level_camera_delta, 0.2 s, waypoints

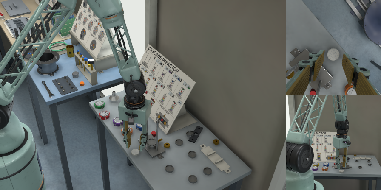R -35 1136 1112, -1 100 0, -95 -1 30, 50. Camera 2047, 0 61 79, 100 0 0

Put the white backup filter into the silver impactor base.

R500517500
